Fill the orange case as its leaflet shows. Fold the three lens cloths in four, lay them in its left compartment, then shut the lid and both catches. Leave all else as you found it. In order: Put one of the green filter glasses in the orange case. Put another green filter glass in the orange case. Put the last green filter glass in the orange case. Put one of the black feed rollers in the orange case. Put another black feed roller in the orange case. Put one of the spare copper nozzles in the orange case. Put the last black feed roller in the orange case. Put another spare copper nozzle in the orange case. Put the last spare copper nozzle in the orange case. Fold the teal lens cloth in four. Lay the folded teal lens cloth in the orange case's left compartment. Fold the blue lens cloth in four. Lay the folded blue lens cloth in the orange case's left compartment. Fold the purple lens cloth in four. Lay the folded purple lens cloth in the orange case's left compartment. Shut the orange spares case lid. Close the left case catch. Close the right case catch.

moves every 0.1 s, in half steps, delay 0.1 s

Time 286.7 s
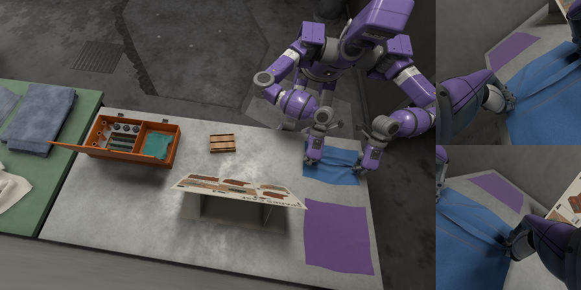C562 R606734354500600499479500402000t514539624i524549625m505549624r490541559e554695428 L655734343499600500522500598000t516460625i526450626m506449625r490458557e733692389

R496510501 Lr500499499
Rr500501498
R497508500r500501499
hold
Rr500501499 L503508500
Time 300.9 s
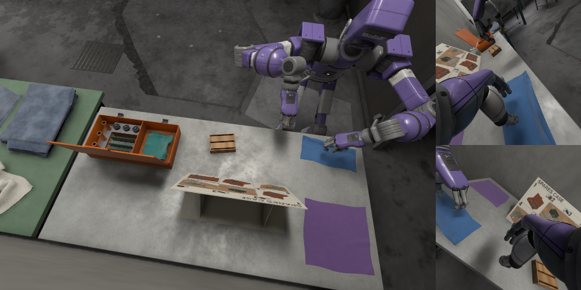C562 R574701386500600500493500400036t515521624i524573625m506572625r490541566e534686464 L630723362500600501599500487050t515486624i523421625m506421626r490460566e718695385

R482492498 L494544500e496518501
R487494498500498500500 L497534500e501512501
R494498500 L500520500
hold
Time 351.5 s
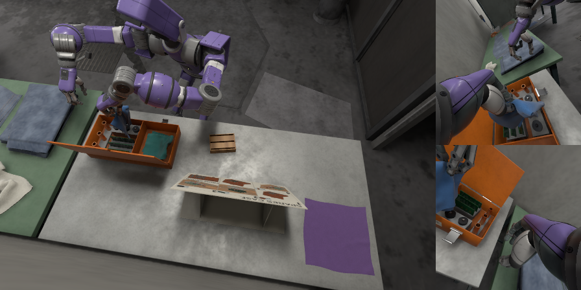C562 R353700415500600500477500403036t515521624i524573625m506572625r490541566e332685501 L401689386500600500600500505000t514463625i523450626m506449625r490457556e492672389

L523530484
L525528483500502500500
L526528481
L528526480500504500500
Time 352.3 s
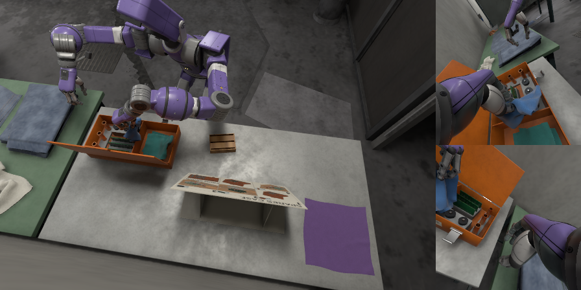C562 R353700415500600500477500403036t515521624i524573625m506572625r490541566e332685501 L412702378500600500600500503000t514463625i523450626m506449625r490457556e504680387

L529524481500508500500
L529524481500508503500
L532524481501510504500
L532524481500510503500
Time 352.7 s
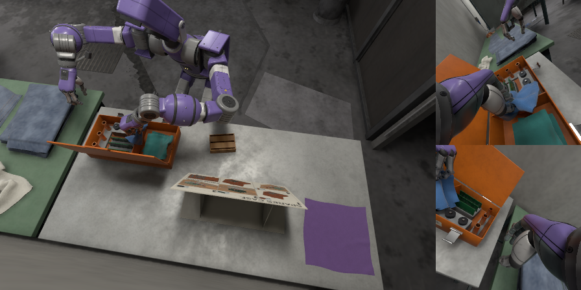C562 R353700415500600500477500403036t515521624i524573625m506572625r490541566e332685501 L417706375498600500600502498000t514463625i523450626m506449625r490457556e509685387

L529524481500508503500
L526524484500508503500
L522518485500506503500
L518514487501506501500
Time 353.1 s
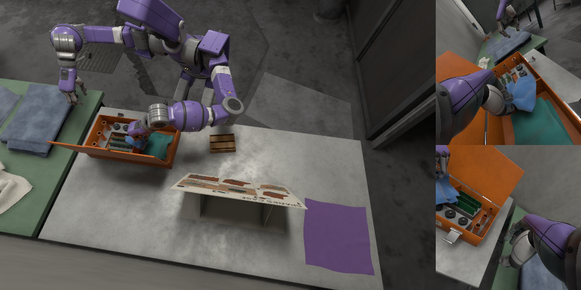C562 R353700415500600500477500403036t515521624i524573625m506572625r490541566e332685501 L424712371496600500599504490000t514463625i523450626m506449625r490457556e515689388

L512510492
L506506497500502500500
hold
hold
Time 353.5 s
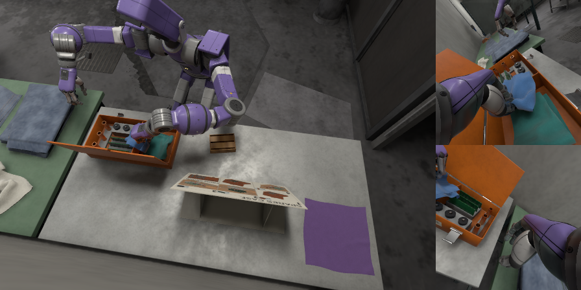C562 R353700415500600500477500403036t515521624i524573625m506572625r490541566e332685501 L426714369495600501599505488000t514463625i523450626m506449625r490457556e517691389

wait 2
L503500500
L506502503500502500500
L508504506500506500500
L511504509500508500500e511500503
L514504509500508500500e514498503
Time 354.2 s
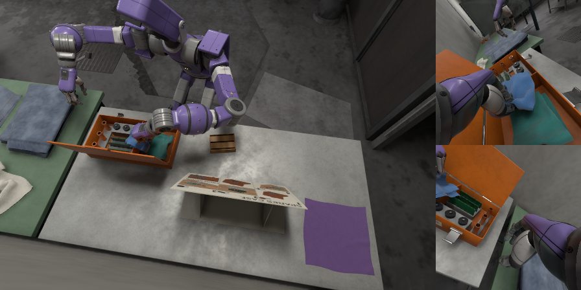C562 R353700415500600500477500403036t515521624i524573625m506572625r490541566e332685501 L427714370495600501599505486000t514463625i523450626m506449625r490457556e517692389

L514506509500508500500
L514508506500506500500
L514506506500506500500
L514510506501506499500
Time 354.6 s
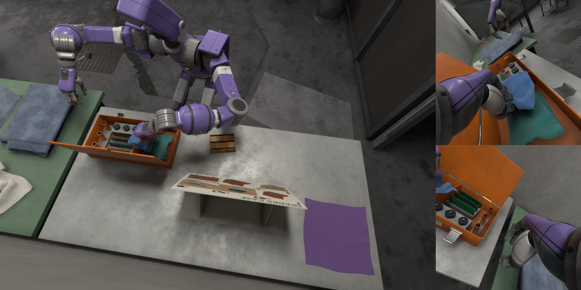C562 R353700415500600500477500403036t515521624i524573625m506572625r490541566e332685501 L430715372495600501598505481000t514463625i523450626m506449625r490457556e520692389

L515512505500506497500
L513510502500504497500
L510506502
L504504502500502500500
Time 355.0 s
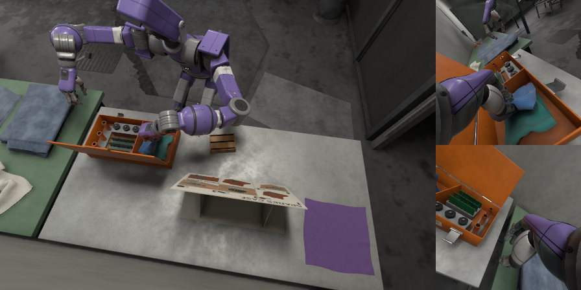C562 R353700415500600500477500403036t515521624i524573625m506572625r490541566e332685501 L433717373496600501597504477000t514463625i523450626m506449625r490457556e522693390

hold
hold
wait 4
L501502499
L504504499
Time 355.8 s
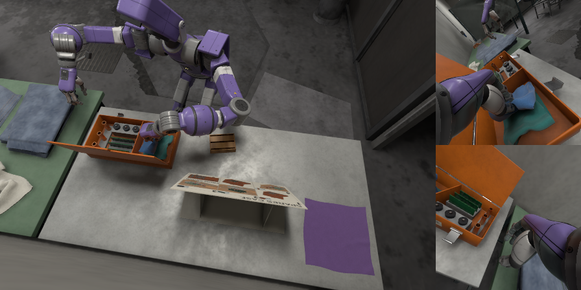C562 R353700415500600500477500403036t515521624i524573625m506572625r490541566e332685501 L434718373496600501597504476000t514463625i523450626m506449625r490457556e523693390

L507506496500498497500
L507506496
L507508496499498499500
L507508496
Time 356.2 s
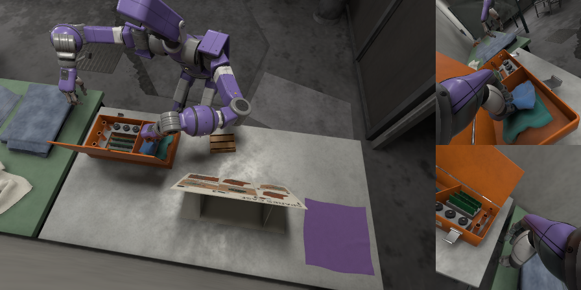C562 R353700415500600500477500403036t515521624i524573625m506572625r490541566e332685501 L435719372497600501597503477000t514463625i523450626m506449625r490457556e523694390

L509508495500498500500
L509508495501498499500
L507508496500498497500
L507506496499498499500
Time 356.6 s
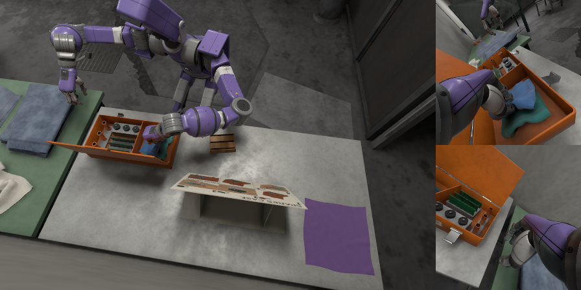C562 R353700415500600500477500403036t515521624i524573625m506572625r490541566e332685501 L437720371498600501598502478000t514463625i523450626m506449625r490457556e525694391

L507506496499498499500
L509506498
L509508498
L509506495500498500500
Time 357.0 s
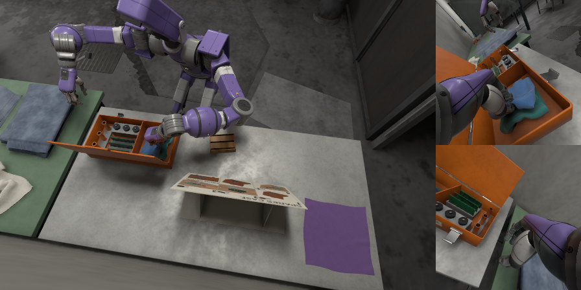C562 R353700415500600500477500403036t515521624i524573625m506572625r490541566e332685501 L438722371499600500598501479000t514463625i523450626m506449625r490457556e526695391

L509506495
L509508498
L509508498500500497500
L507506496
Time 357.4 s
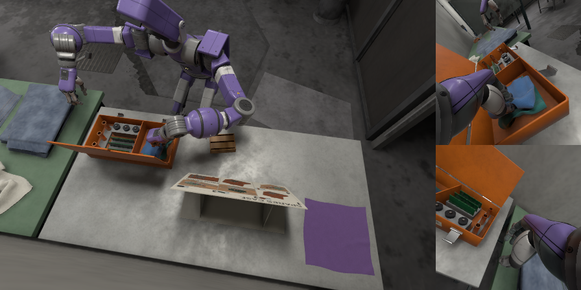C562 R353700415500600500477500403036t515521624i524573625m506572625r490541566e332685501 L440723370499600500598501480000t514463625i523450626m506449625r490457556e527696392

L507506496499498499500
L507506496
hold
hold
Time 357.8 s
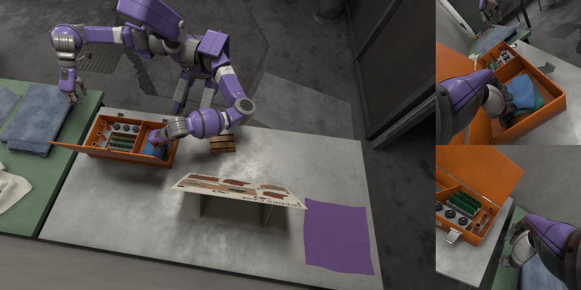C562 R353700415500600500477500403036t515521624i524573625m506572625r490541566e332685501 L442725369500600500598500481000t514463625i523450626m506449625r490457556e528696393

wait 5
Lt505466483i495517492m499515491
L501500501t503477490i498506497m500506494r500501503
Lt502497498i500493500m500493499r500502507
Lt501508500i500486501m500486500r500501507
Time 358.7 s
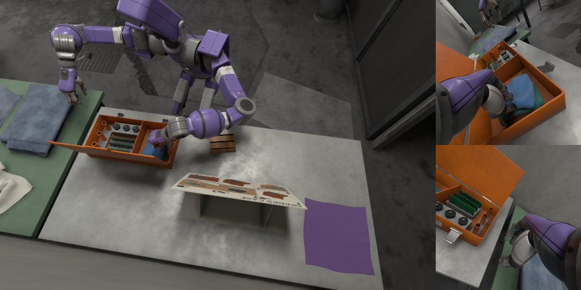C562 R353700415500600500477500403036t515521624i524573625m506572625r490541566e332685501 L442725369500600500598500481000t514463625i524450626m506449625r490458556e529696393

Lt501512500i500485500m500487500r500501506
Lt500512501i500489499m500491501r500501504
Lt500505500i500496499m500497500r500501503
Lt500501500
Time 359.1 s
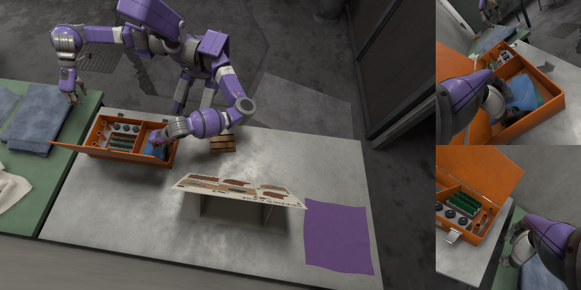C562 R353700415500600500477500403036t515521624i524573625m506572625r490541566e332685501 L442725369500600500598500481023t515472624i524434625m506434625r490460565e529696393

L501500499t500499500i500501500m500501500
hold
L504498499
hold
L504498499
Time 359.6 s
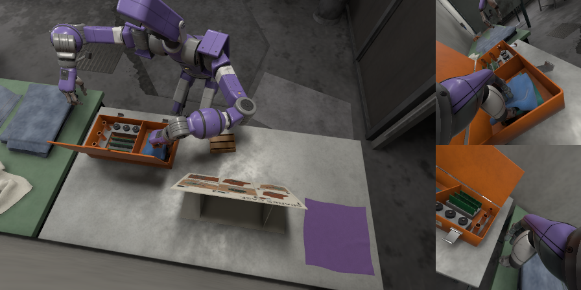C562 R353700415500600500477500403036t515521624i524573625m506572625r490541566e332685501 L443725369500600500598500481022t515472624i524435625m506435625r490460566e529696393

L503498500
L504498499
L503498500
hold
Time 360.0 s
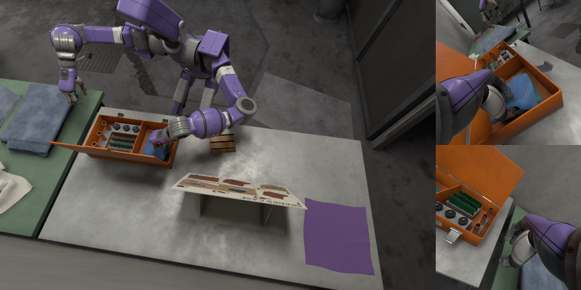C562 R353700415500600500477500403036t515521624i524573625m506572625r490541566e332685501 L443724369500600500598500481022t515472624i524435625m506435625r490460566e529696393

L501500501
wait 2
L507480499
L513462496e503478500
L513450496e503472500
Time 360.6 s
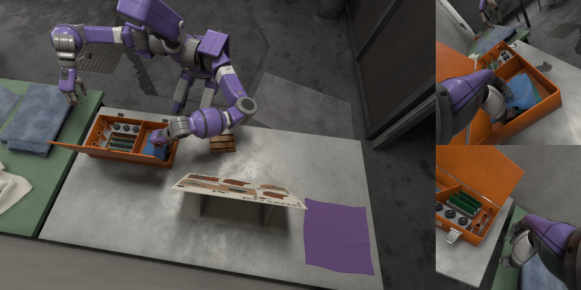C562 R353700415500600500477500403036t515521624i524573625m506572625r490541566e332685501 L444724369500600500598500481022t515472624i524435625m506435625r490460566e530695393

L509450498
L504450499
L500454500
L500468500
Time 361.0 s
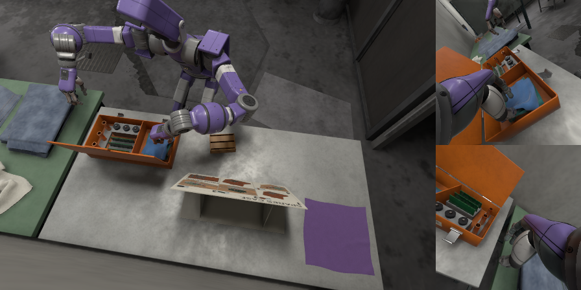C562 R353700415500600500477500403036t515521624i524573625m506572625r490541566e332685501 L446712368500600500598500481022t515472624i524435625m506435625r490460566e530690393

hold
hold
hold
hold
R503500497t500494500i500505500m500506500 L499500501500496500500t500506500i500494500m500493500
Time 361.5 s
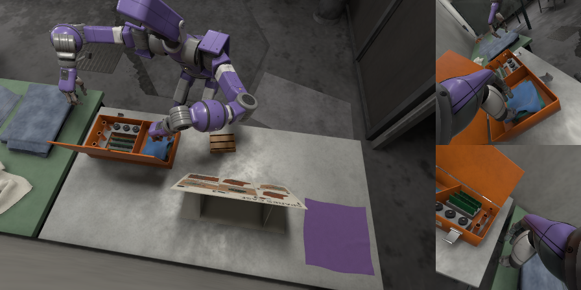C562 R353700415500600500477500403036t515521624i524573625m506572625r490541566e332685501 L446708368500600500598500481022t515472624i524435625m506435625r490460566e529689392

R509500495t500493500i500507500m500507500 L499498501500490500500t500512500i500488500m500488500
R514500492500502500500 L499496499500484500500t500513500i500487500m500487500
R519500488500504500500 L497496500500480500500
R522500485500504500500 L499496501500476500500
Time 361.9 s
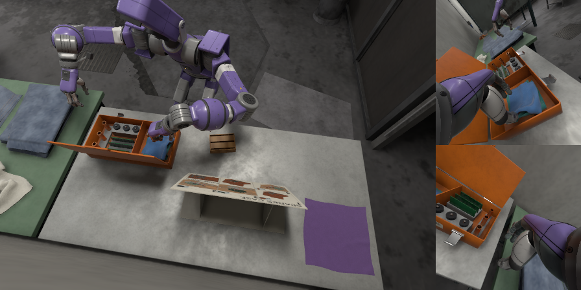C562 R355700414500600500476500403049t515515624i524579625m506579625r490541566e332685500 L446708368500600500599500489046t515483624i524423625m506423625r490460566e530688393

R525500483 L499494501500472500500
R526500484500504500500 L496492501500470500500
R528500483 L496492501500468500500
R526500484500504500500 L497492500500470500500
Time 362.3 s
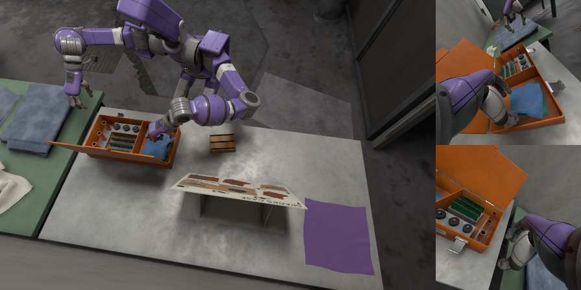C562 R360700410500600500473500404050t515515624i524579625m506579625r490541566e333684494 L445707369501600500599499510050t515485624i524421625m506421625r490460566e532687394

R526500484500504500500 L497494500501470501500e511486506
R526500481500504500500 L497494503500470500500
R526500481500504500500 L497492503500470500500
R526500484500504500500 L496494501500470500500
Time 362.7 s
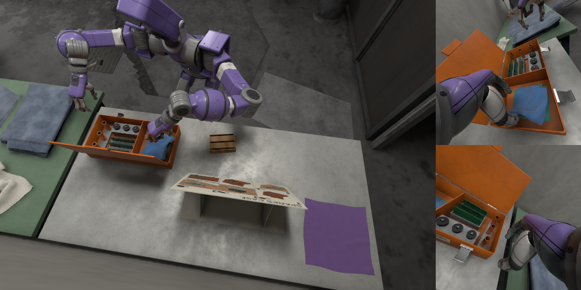C562 R366700407500600500471500404050t515515624i524579625m506579625r490541566e334683488 L445705369501600500595499532050t515485624i524421625m506421625r490460566e533685395

R526500484500504500500 L497494500499470501500
R525500483 L496494501499470501500
R525500483500504500500 L496494501500470500500
R528500483 L496492501500470500500
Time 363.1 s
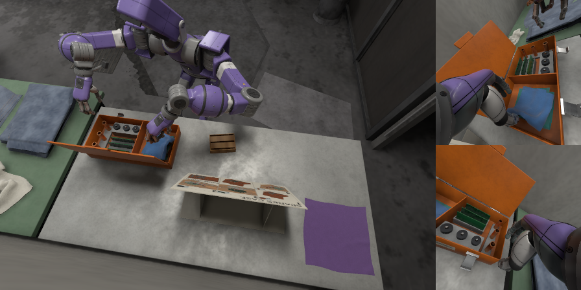C562 R371700403500600500468500405050t515515624i524579625m506579625r490541566e335682481 L444704369500600500585500552050t515485624i524421625m506421625r490460566e533683395

R528500483500504500500 L497492500500470500500
R526500484500504500500 L499494501500470500500
R526500484500504500500 L497494503500472500500
R525500483 L496492501500470500500
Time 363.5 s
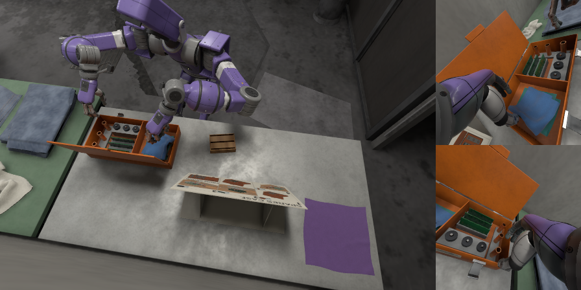C562 R377700400500600500465500406050t515515624i524579625m506579625r490541566e338681475 L443702369500600500571500570050t515485624i524421625m506421625r490460566e531681394

R525500483500504500500 L496494501500470500500e485480498
R526500484e514488474 L496494501500470500500
R528500483500504500500 L497492503500470500500
R523498484 L499494501500474500500
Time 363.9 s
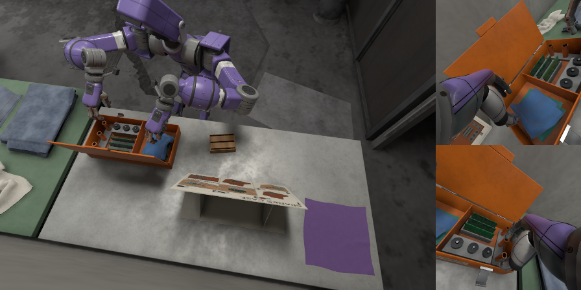C562 R382700396500600500463500407050t515515624i524579625m506579625r490541566e340680469 L442701369499600500554500584050t515485624i524421625m506421625r490460566e528677393

R520502487500502500500 L497496500500478497500
R516500491499502501500 L497496500500484497500
R510500493 L499496501500488500500
R506500497500502500500
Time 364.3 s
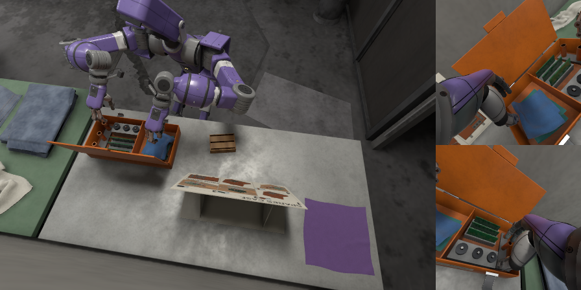C562 R386700393500600500461500408050t515515624i524579625m506579625r490541566e343678464 L442700370500600500541500591050t515485624i524421625m506421625r490460566e525675392

R501500499 L500500500500498500500
hold
hold
hold
B500501500
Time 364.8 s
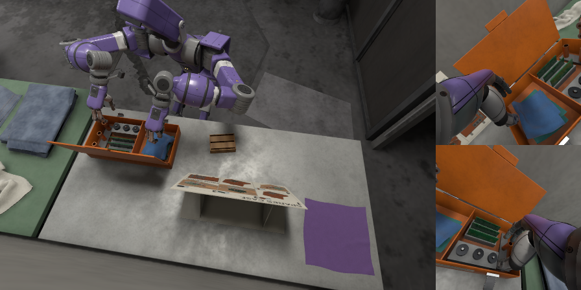C562 R387700393500600500461500408050t515515624i524579625m506579625r490541566e344678463 L442700370500600500539500592050t515485624i524421625m506421625r490460566e524675392

B500503500
B500505501
B499507501
B499509502
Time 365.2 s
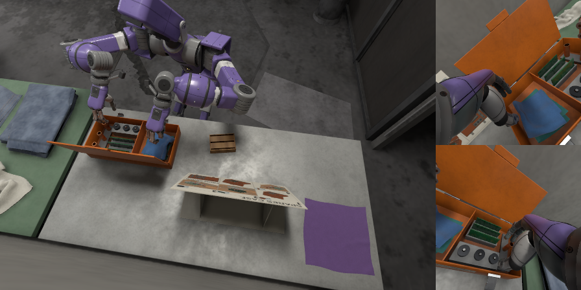C562 R388700392500600500461500408050t515515624i524579625m506579625r490541566e345678463 L443700369500600500539500592050t515485624i524421625m506421625r490460566e525675392

B499511502
B500512502
B499514502
B499516503
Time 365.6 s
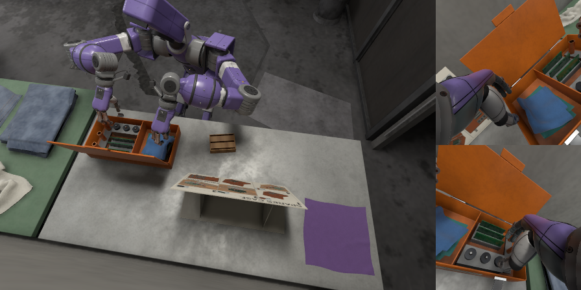C562 R393700390500600500461500408050t515515624i524579625m506579625r490541566e349678461 L449700367500600500539500592050t515485624i524421625m506421625r490460566e530675391

B499518503
B499520503
B499521503
B499523504
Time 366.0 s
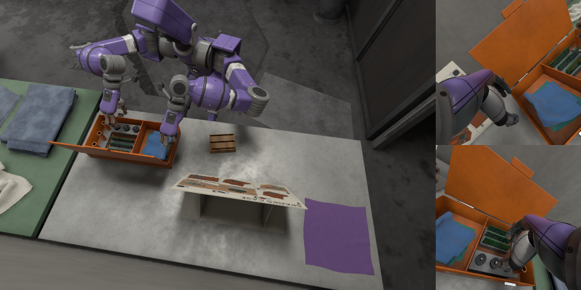C562 R402700387500600500462500407050t515515624i524579625m506579625r490541566e356678457 L457700365500600500538500593050t515485624i524421625m506421625r490460566e538675389

B498525504
B498527505
B498528505
B498529505
